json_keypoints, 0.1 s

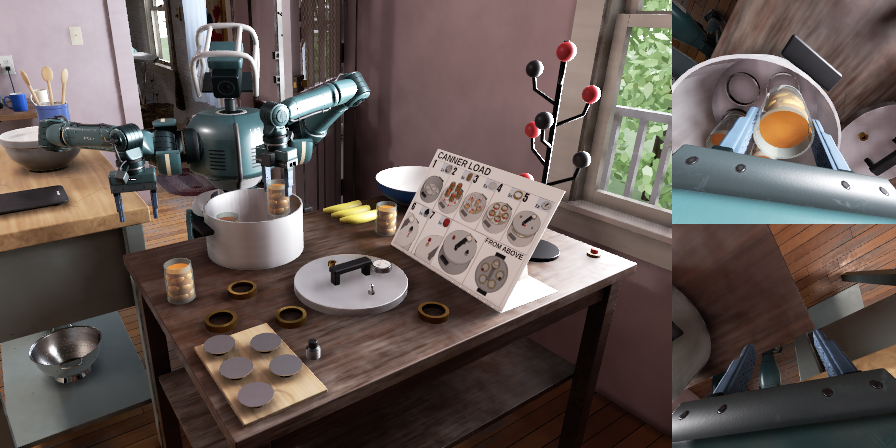R 398 -300 127, -1 0 -100, 0 -100 0, 72. L 410 71 164, 0 0 -100, 77 64 0, 63. Base. Camera 1773 -188 638, -88 28 -39, 30 95 0
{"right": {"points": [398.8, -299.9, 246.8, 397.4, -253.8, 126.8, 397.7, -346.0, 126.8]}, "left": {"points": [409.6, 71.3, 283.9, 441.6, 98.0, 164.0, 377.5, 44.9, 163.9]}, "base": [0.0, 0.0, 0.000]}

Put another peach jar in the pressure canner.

{"right": {"points": [398.6, -299.9, 246.9, 397.2, -253.9, 126.9, 397.5, -346.0, 126.9]}, "left": {"points": [406.8, 71.9, 242.9, 434.9, 95.2, 123.0, 378.6, 48.8, 122.9]}}
